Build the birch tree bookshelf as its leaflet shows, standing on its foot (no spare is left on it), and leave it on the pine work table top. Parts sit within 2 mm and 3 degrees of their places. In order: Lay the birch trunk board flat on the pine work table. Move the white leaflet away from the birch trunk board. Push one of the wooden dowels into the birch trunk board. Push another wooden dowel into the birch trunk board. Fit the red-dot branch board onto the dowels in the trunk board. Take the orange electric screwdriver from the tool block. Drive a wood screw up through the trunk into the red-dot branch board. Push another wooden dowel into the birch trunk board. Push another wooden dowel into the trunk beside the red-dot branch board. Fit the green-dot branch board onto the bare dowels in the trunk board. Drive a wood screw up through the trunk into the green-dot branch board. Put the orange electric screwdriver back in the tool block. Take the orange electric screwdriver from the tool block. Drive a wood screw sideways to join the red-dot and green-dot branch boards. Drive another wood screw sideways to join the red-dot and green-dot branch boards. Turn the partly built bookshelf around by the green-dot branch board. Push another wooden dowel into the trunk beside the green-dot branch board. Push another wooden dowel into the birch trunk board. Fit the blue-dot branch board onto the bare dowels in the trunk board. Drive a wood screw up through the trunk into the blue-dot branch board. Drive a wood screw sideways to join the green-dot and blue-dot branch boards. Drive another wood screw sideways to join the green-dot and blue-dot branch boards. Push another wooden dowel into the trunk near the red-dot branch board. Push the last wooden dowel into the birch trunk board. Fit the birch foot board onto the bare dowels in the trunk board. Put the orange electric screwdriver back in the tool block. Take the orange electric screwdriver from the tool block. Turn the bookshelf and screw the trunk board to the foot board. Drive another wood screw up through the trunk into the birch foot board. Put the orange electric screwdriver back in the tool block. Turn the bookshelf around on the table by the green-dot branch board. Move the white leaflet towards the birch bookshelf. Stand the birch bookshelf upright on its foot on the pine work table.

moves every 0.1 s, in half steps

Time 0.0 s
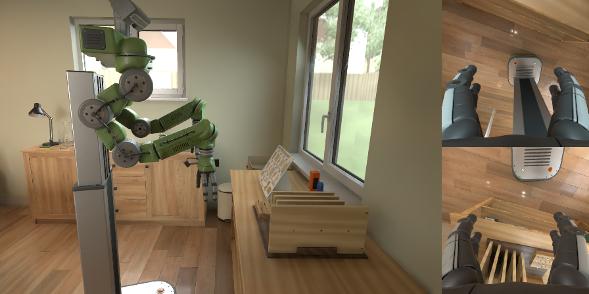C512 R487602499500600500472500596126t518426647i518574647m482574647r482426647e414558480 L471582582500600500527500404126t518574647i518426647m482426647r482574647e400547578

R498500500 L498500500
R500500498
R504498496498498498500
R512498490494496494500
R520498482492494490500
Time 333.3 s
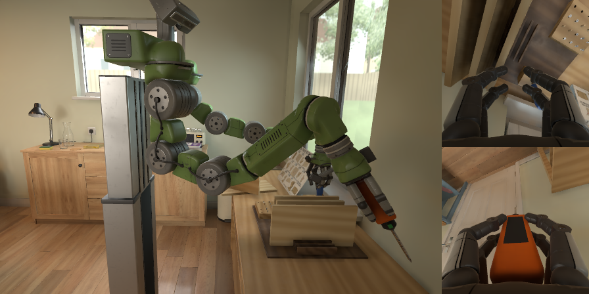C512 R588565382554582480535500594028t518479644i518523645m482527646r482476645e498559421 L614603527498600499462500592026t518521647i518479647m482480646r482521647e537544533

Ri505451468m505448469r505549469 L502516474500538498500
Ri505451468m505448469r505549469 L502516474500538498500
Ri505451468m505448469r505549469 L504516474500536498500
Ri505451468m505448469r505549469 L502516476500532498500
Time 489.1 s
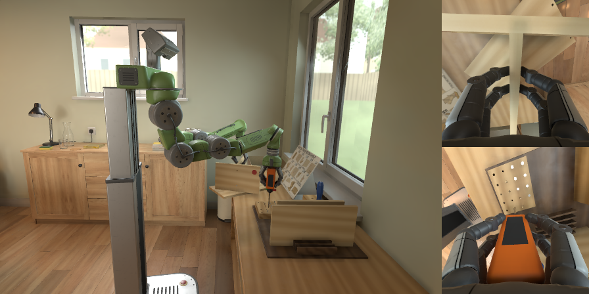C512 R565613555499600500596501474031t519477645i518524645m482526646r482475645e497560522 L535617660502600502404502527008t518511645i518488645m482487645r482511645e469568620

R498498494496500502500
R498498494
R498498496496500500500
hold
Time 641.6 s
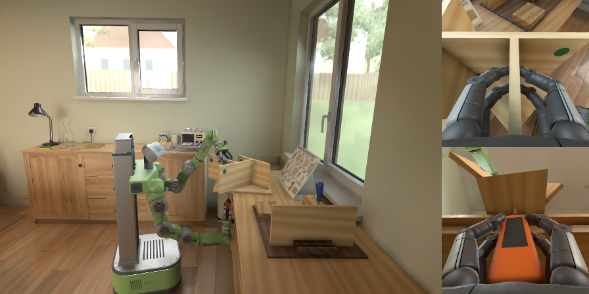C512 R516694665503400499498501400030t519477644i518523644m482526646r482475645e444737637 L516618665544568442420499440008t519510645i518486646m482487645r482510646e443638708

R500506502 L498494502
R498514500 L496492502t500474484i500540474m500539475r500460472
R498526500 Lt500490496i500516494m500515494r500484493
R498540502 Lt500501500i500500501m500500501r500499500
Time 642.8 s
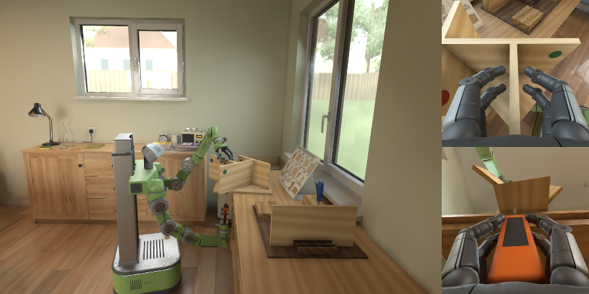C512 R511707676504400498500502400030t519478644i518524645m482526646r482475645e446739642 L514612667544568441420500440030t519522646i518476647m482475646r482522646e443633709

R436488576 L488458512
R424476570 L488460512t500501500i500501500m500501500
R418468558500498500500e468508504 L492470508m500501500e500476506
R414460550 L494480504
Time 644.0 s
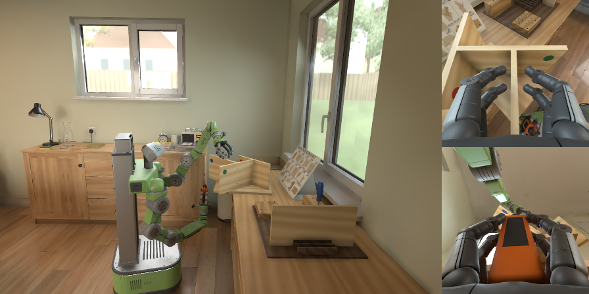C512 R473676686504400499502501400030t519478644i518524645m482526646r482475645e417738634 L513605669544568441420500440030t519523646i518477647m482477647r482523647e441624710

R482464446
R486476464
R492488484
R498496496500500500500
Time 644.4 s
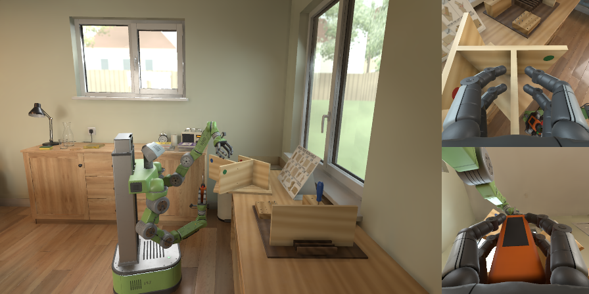C512 R471672680503400500502500400030t519478644i518524645m482526646r482475645e412737628 L513605669544568441420500440030t519523646i518477647m482477647r482523647e441624710

hold
R498496500
hold
R498492500 L496494500
R498486500 L496486500
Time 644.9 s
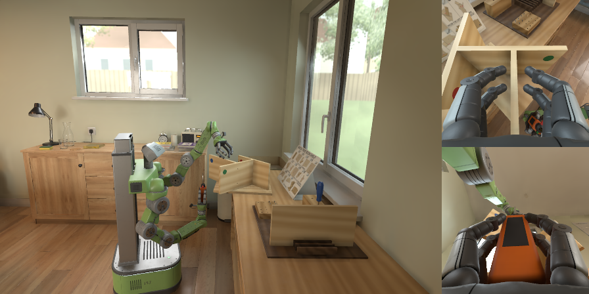C512 R471671680504400500502500400030t519478644i518524645m482526646r482475645e412737628 L513604669544568441420500440030t519523646i518477647m482477647r482523647e441624710

R498476500e502464500 L498478500e504482500
R498468500e500450500 L498470500e506476500
R498460500e500450500 L498462502e506466500
R498454500e502456500 L498456500e502458500
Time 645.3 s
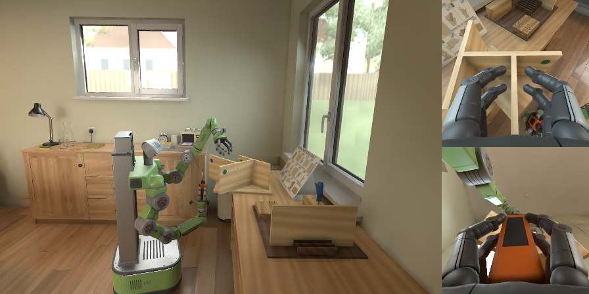C512 R471664680503400500502500400030t519478644i518524645m482526646r482475645e412729628 L513597669544568441420500440030t519523646i518477647m482477647r482523647e441618710

R500446500t499534483i500451469e502450502 L498446500e500448500
R498440500e502448502 L496440500e500442500
R498440500e502450500 L496440500e498442500
R498442500e500452500 L498446500e500448500
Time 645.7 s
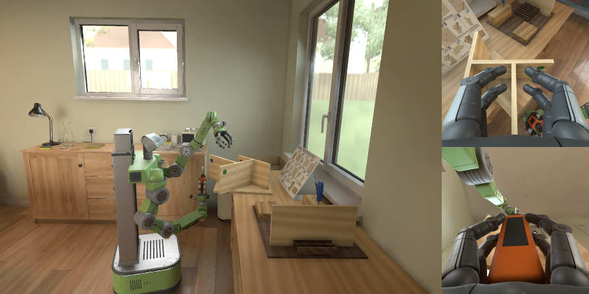C512 R471653680503400500501500400030t519478644i518523645m482526646r482475645e412719628 L513585669544568441420500440030t519523646i518477647m482477647r482523647e441606710

R498450500e502452500 L498452500e502454500
R498452500e500454500 L498454500e502458500
R498454500e500454500 L498454500e502456500
R498452500e502454502 L498452500e500454500
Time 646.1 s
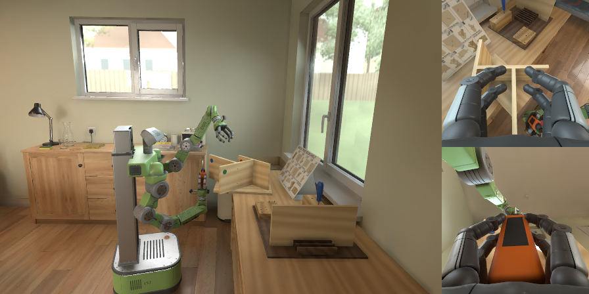C512 R471643680503400500501500400030t519478644i518523645m482526646r482475645e412709628 L513576669544568441420500440030t519523646i518477647m482477647r482523647e441596710

R498450500e502454502 L498454500e500454500
R498450500e502454502 L496452500e500454500
R498450500e502454500 L496452500e502454500
R498454500e502454500 L498454500e502458500
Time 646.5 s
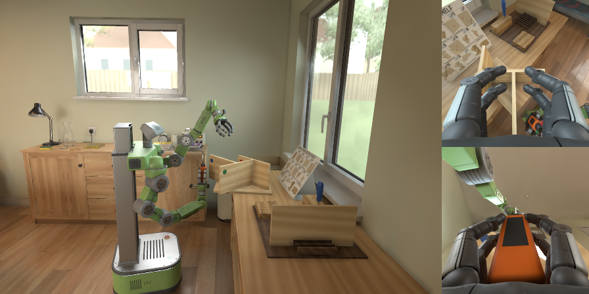C512 R471633680503400500501501400030t519478644i518523645m482526646r482475645e412699628 L513566669544568441420500440030t519523646i518477647m482477647r482523647e440586710

R498454500e502454502 L498456502e502458500
R498452500e502454502 L498454502e502456500
R498450500e502454502 L496452500e502456500
R498452500e502454502 L496452500e502456500
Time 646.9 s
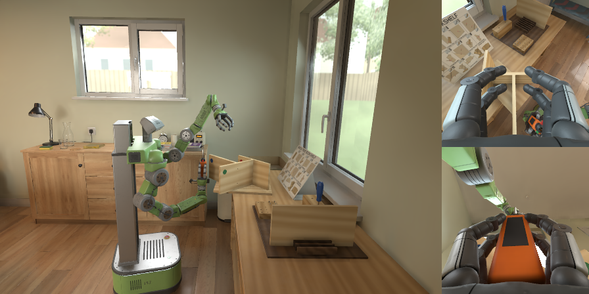C512 R471623680503400500501501400030t519478644i518523645m482526646r482475645e412690628 L513556669544568441420500440030t519523646i518477647m482477647r482523647e441577710

R498452500e502454502 L498456500e502458500
R498452500e502456500 L498454500e500456500
R498454500e502456500 L498454500e500456500
R498454500e502456500 L496454500e502458500
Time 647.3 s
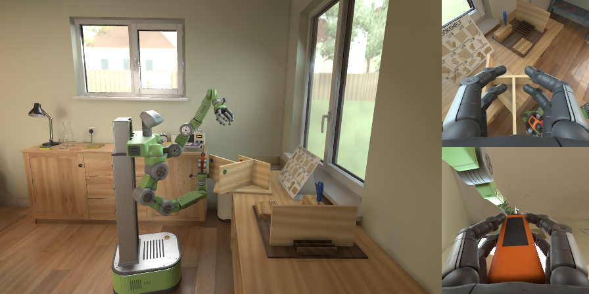C512 R471615680503400500501500400030t519478644i518523645m482526646r482475645e412680628 L513548669544568441420500440030t519523646i518477647m482477647r482523647e441567710

R498454500e502456502 L496458500e502460500
R498454500e502458502 L496456500e500458500
R498456500e502458500 L498458500e502460500
R498456500e502458500 L498458500e502460500
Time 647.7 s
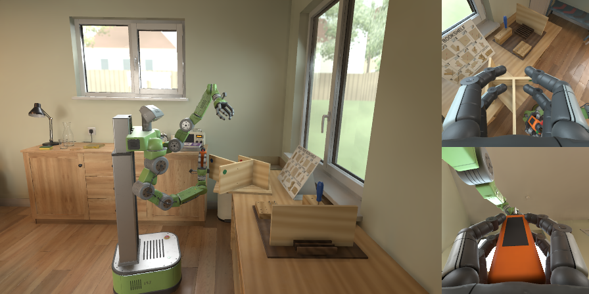C512 R471606680503400500501501400030t519478644i518523645m482526646r482475645e412671628 L513539669544568441420500440030t519523646i518477647m482477647r482523647e441559710

R498458500e502458500 L496460500e502464500
R498464500e502462500 L496466500e504470500
R498474500e500468500 L496476500e506478500
R498484500e500480500 L498484500e504486500
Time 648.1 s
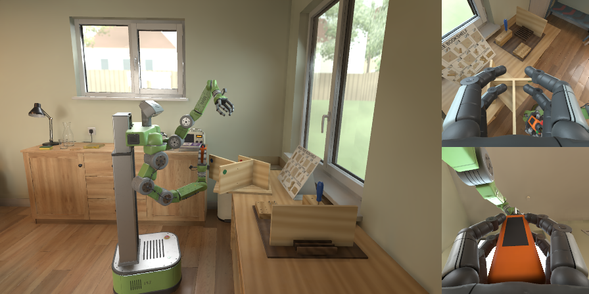C512 R471599680504400500502500400030t519478644i518523645m482526646r482475645e412663628 L513532669544568441420500440030t519523646i518477647m482477647r482523647e441552710

R498490500
hold
hold
hold
hold
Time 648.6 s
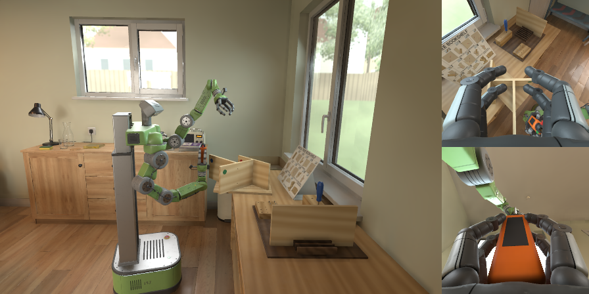C512 R471599680503400500501500400030t519478644i518523645m482526646r482475645e412662628 L513532669544568441420500440030t519523646i518477647m482477647r482523647e441552710

R498490500e500494500 L496492500e500494500
R498484500e500486500 L496486500e502486500
R496474500e500478500 L496476502e502478500
R496466500e502474502 L496468502e500470502
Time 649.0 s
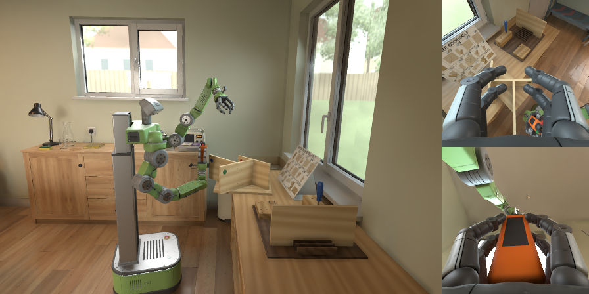C512 R471595680504400500501500400030t519478644i518523645m482526646r482475645e412660627 L513528669544568441420500440030t519523646i518477647m482477647r482523647e441549710

R498458500e502470502 L496460500e498460500
R498454500e502464502 L496456500e498456500
R498456500e502460502 L496456500e500458500
R498456500e502458502 L498458500e502460500
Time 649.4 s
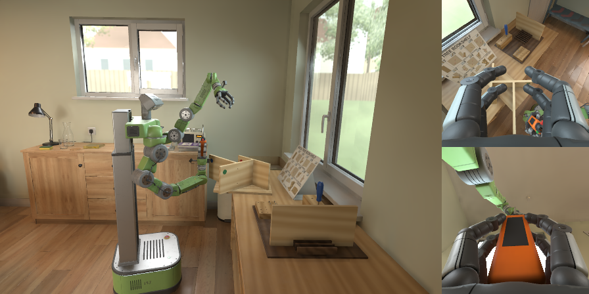C512 R471587680503400500501501400030t519478644i518523645m482526646r482475645e412653628 L513519669544568441420500440030t519523646i518477647m482477647r482523647e441540710

R498456500i501451468m501449469r501550469e502458502 L498456500e502458500
R498454500e502456500 L496456500e502458500
R498456500e502458500 L496458500e502460500
R496454500e502458502 L496458500e502460500
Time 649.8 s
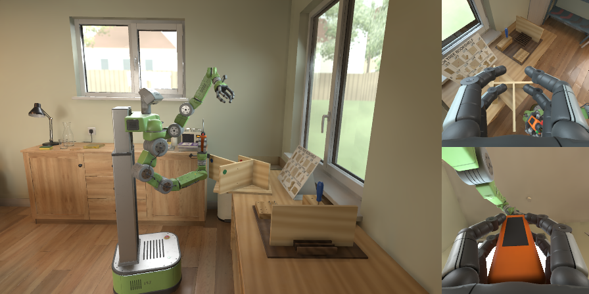C512 R471578680503400500501500400030t519478644i518523645m482526646r482475645e412644628 L513510669544568441420500440030t519523646i518477647m482477647r482523647e441531710

R496456500e502458502 L496458500e502460500
R498456500e502458502 L496456502e502458500
R498458500e502458502 L498458502e502460500
R498454500e502458502 L498456500e500458500
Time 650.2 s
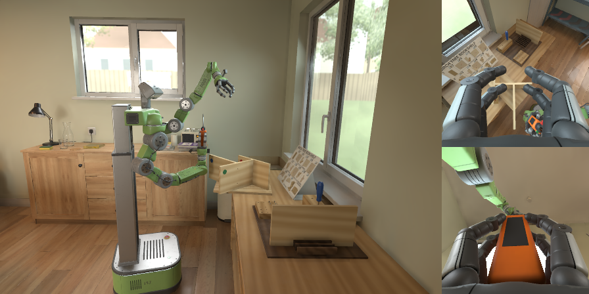C512 R471569680503400500501501400030t519478644i518523645m482526646r482475645e412635628 L513502669544568441420500440030t519523646i518477647m482477647r482523647e441522710

R498454500e502458502 L496458500e502458500
R496454500e502458502 L496458500e502460500
R496458500e502460500 L496458500e502462500
R498458500e502460502 L496458500e502462500
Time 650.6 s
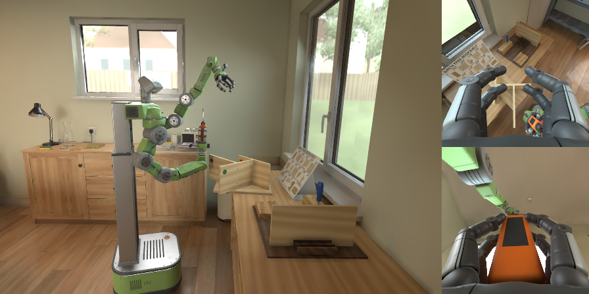C512 R471561680503400500501500400030t519478644i518523645m482526646r482475645e412626628 L513494669544568441420500440030t519523646i518477647m482477647r482523647e441514710

R498458500e502460502 L496460500e502462500
R498458500e502460502 L496460500e502462500
R496458500e502460502 L496460500e502462500
R496456500e502460502 L496458500e500458500
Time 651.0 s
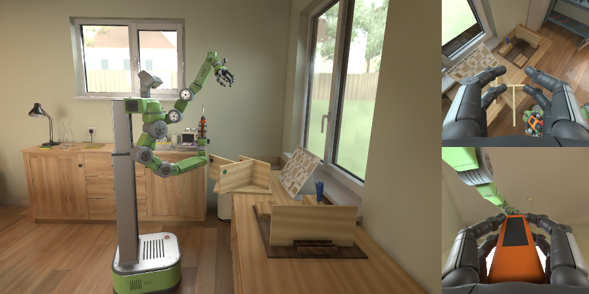C512 R471553680503400500501501400030t519478644i518523645m482526646r482475645e412618628 L513486669544568441420500440030t519523646i518477647m482477647r482523647e441505710

R498456500e502460502 L496458500e500460500
R498458500e502460502 L496460500e502462500
R498458500e502460502 L496460502e502462500
R496458500e502460502 L496460502e502460502
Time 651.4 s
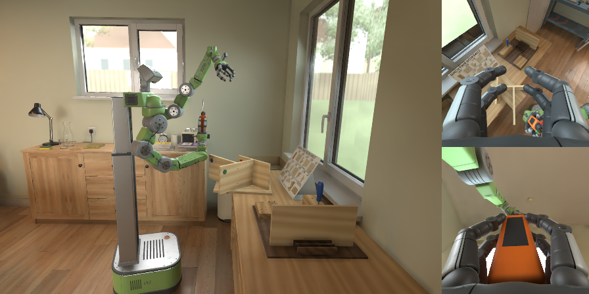C512 R471543680503400500502500400030t519478644i518523645m482526646r482475645e412609628 L513476669544568441420500440030t519523646i518477647m482477647r482523647e441497710

R496456500e502460502 L496458500e502460500
R496458500e502460502 L496460500e502464500
R498458500e502462502 L496460500e502462500
R498460500e502462502 L496462500e502464500
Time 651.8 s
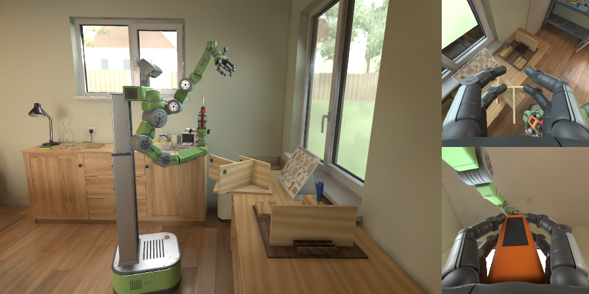C512 R471535680503400500502500400030t519478644i518523645m482526646r482475645e412601627 L513468669544568441420500440030t519523646i518477647m482477647r482523647e441489710

R498460500e502462502 L496462500e502464500
R498460500e502462502 L496462500e502464500
R496462500e502464502 L496464500e502466500
R496466500e502466502 L496468500e504472500
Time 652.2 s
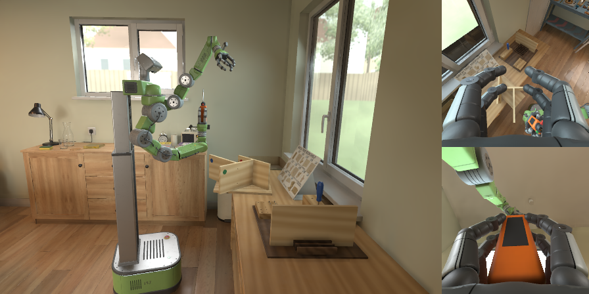C512 R471528679503400500501501400030t519478644i518523645m482526646r482475645e412593628 L513461669544568441420500440030t519523646i518477647m482477647r482523647e441481710

R496476500e500468500 L496478500e506480500
R498484500e502480500 L496486500e504488500
hold
hold
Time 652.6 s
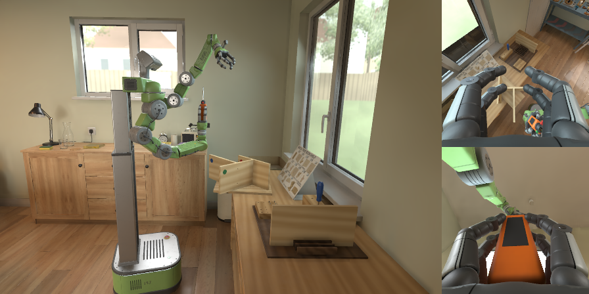C512 R471526679504400500502500400030t519478644i518523645m482526646r482475645e412589627 L513458669544568441420500440030t519523646i518477647m482477647r482523647e441478710

hold
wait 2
R496496500 B500499500
B500495501
B501488502
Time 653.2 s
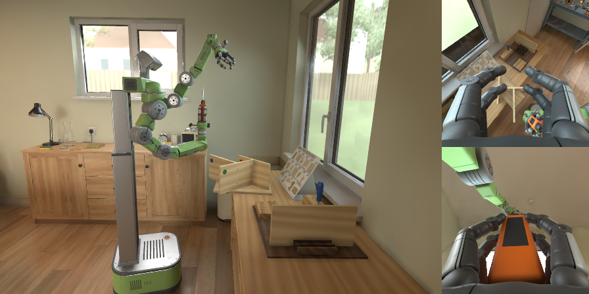C512 R471526679503400500502500400030t519478644i518523645m482526646r482475645e412589627 L513458669544568441420500440030t519523646i518477647m482477647r482523647e441478709

L498500496 B502480502
B502473503
B502466503
B503459504
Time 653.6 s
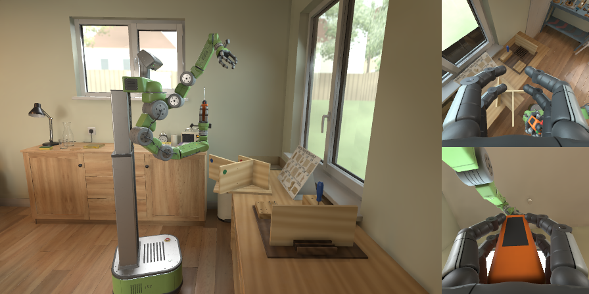C512 R475526670504400500502500400030t519478644i518523645m482526646r482475645e416589617 L517458660544568441420500439030t519523646i518477647m482477647r482523647e444478700

B504453505
B504449506
Ri501451467m501449468r501550469 B504445506
Ri501451467m501449468r501550469 B505440507
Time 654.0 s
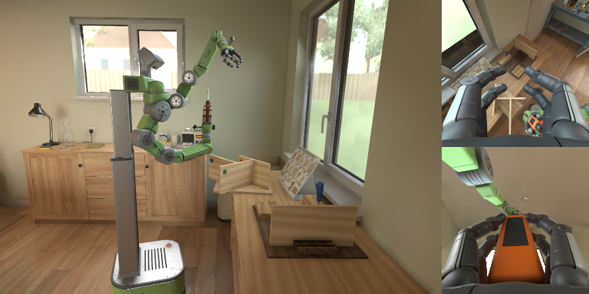C512 R480526654503400500504500400030t519478644i518523645m482526646r482475645e424589598 L523458645545568442421500438030t519523646i518477647m482477647r482523647e451478681

Ri501451467m501449469r501550469 B505437507
B505435507
Ri501451467m501449469r501550469 B505433507
Ri501451467m501449468r501550469 B505433508
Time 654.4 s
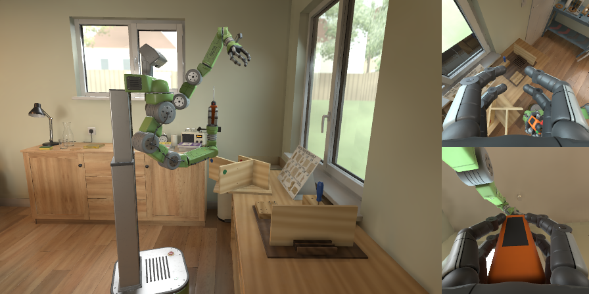C512 R490526631503400500506500400030t519478644i518523645m482526646r482475645e434589573 L532458622546568443423500437030t519523646i518477647m482477647r482523647e460478657

Ri501451467m501449469r501550469 B505433507
Ri501451467m501449469r501550469 B505434507
Ri501451467m501449469r501550469 B505436507
Ri501451467m501449469r501550469 B505439507
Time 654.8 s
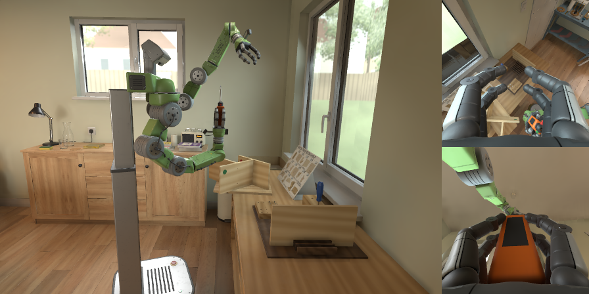C512 R501526603503400500508501400030t519478644i518523645m482526646r482475645e445589548 L543458596548568444424500435030t519523646i518477647m482477647r482523647e469478632

Ri501451467m501449469r501550469 B505442506
Ri501451467m501449469r501550469 B505446506
Ri501451467m501449469r501550469 B504451506
Ri501451467m501449469r501550469 B503457505
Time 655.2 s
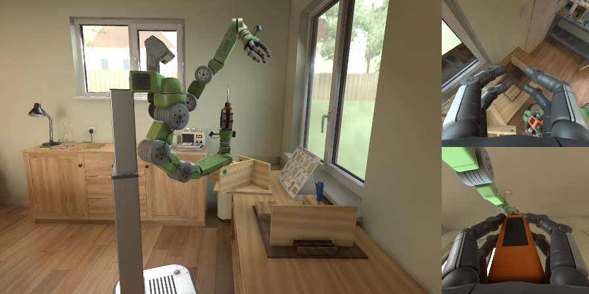C512 R509526586504400500510501400030t519478644i518523645m482526646r482475645e455589527 L552458579548568445425500434030t519523646i518477647m482477647r482523647e477478612

Ri501451467m501449469r501550469 B502463504
Ri501451467m501449469r501550469 B502470503
Ri501451467m501449469r501550469 B502477502
Ri501451467m501449469r501550469 B502484502
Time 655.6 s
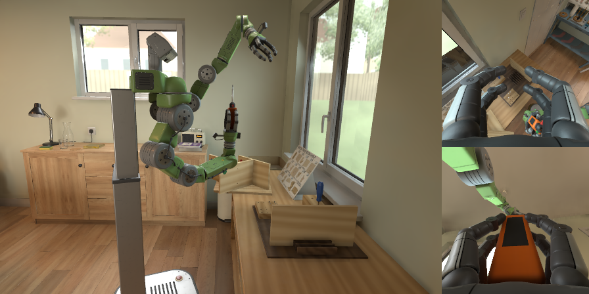C512 R514525573503400500511501401030t519478644i518523645m482526646r482475645e461589516 L557458567549568446426500433030t519523646i518477647m482477647r482523647e482478601

Ri501451467m501449469r501550469 B501491501
Ri501451467m501449469r501550469
Ri501451467m501449469r501550469
Ri501451467m501449469r501550469
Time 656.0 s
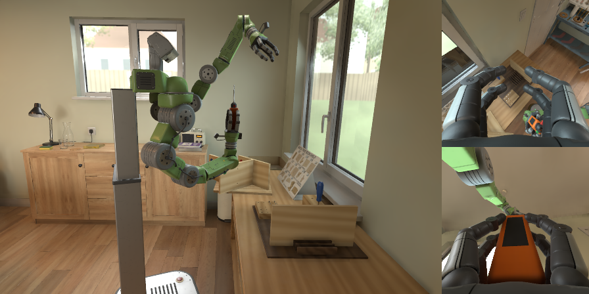C512 R516526571503400500511500401030t519478644i518523645m482526646r482475645e462589514 L559458565549568446426500433030t519523646i518477647m482477647r482523647e483478599

Ri501451467m501449469r501550469
Ri501451467m501449469r501550469
Ri501451467m501449469r501550469
Ri501451467m501449469r501550469
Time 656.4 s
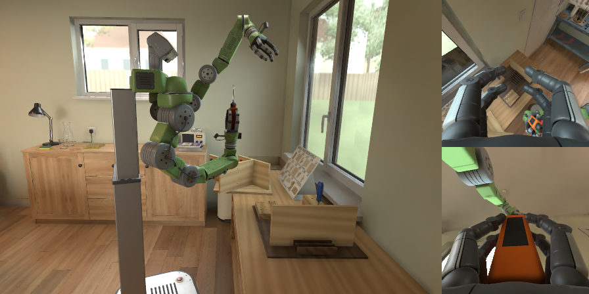C512 R516526571503400500511501401030t519478644i518523645m482526646r482475645e462589514 L558458565549568446426500433030t519523646i518477647m482477647r482523647e483478599

Ri501451467m501449469r501550469
Ri501451467m501449469r501550469
Ri501451467m501449469r501550469
R498496498i501451467m501449469r501550469 L498502502
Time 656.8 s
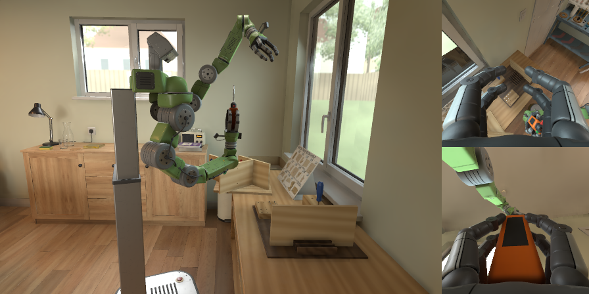C512 R516526571503400500511500401030t519478644i518523645m482526646r482475645e462589514 L558458565549568446426500433030t519523646i518477647m482477647r482523647e483478599

R508494488506494502500i501451467m501449469r501550469 L510520514500494504500
R518490478514486506500i501451467m501449469r501550469 L526540528500486508500
R528486468520478508500i501451467m502449469r502550469 L538560542500480514500
R532484464524476510500i501451467m502449469r502550469 L546574552500478516500
